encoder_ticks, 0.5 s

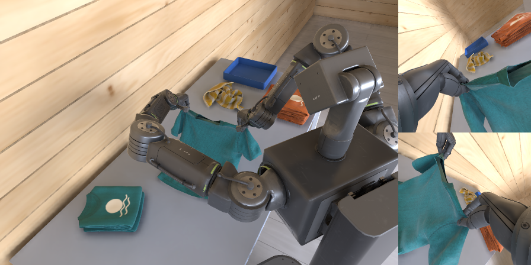R joints 126 8 -128 126 60 -71 132, 457 -15 217, 18 -3 -98, 98 -13 18, 0, tips 13 32 106, 18 42 106, 5 41 106, -10 38 102, -23 40 92. L joints 101 37 -116 73 134 -25 -31, 668 130 215, 13 -24 -96, -70 66 -26, 0, tips 8 -36 104, 18 -39 104, 3 -43 108, -11 -38 102, -24 -40 92. Torso joints 742. Base. Camera -246 451 981, 68 -28 -68, -42 -91 -5
3487,2139,592,3478,2726,1243,3554,0,13,32,106,18,42,106,5,41,106,-10,38,102,-23,40,92,3192,2466,723,2884,3574,1762,1693,0,8,-36,104,18,-39,104,3,-43,108,-11,-38,102,-24,-40,92,742,0,0,2048

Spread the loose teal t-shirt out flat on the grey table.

3481,2069,641,3465,2774,1205,3587,0,18,68,85,15,21,94,4,30,100,-10,38,102,-23,40,92,3213,2549,712,2961,3562,1761,1681,0,17,-67,86,15,-23,96,4,-29,99,-11,-38,102,-23,-40,92,742,19,-28,2046
